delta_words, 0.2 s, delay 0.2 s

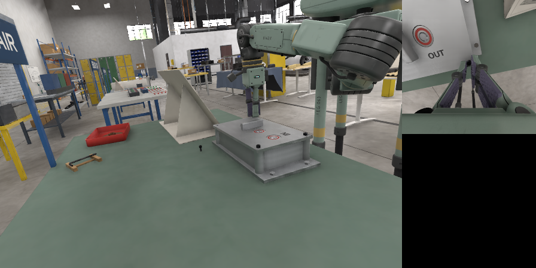R 164 186 761, 0 100 0, -8 0 100, 9. Base. Camera 1139, -4 30 95, 99 12 0

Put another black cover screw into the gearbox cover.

R left 3 down 1 near 5 cw 56 close 9 B500500500
